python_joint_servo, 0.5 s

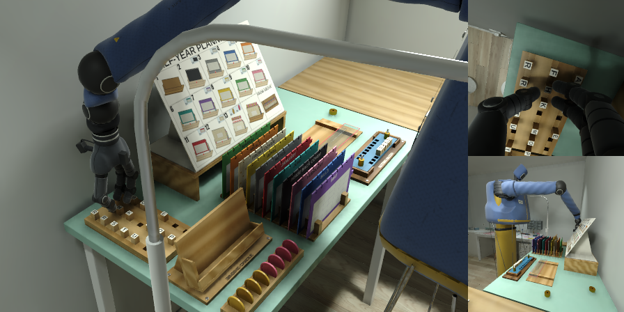R joints 94 -11 -124 67 -59 16 -117, 805 239 68, 0 0 -100, 31 -95 0, 19, tips 0 -21 177, 15 20 178, -15 20 178. Torso joints 820. Base. Camera -74 765 856, 56 -61 -56, -74 -67 0
arm.servo_j([1.645, -0.185, -2.161, 1.168, -1.031, 0.287, -2.046])
arm.gripper.move(0.019)
arm.move_thumb(0.000, -0.021, 0.177)
arm.move_index(0.015, 0.020, 0.178)
arm.move_middle(-0.015, 0.020, 0.178)
torso.move(0.820)
base.move(0.000, 0.000, 0.000)

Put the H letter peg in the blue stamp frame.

arm.servo_j([1.643, -0.184, -2.162, 1.168, -1.029, 0.285, -2.045])
arm.gripper.move(0.020)
arm.move_thumb(0.000, -0.022, 0.177)
arm.move_index(0.015, 0.021, 0.178)
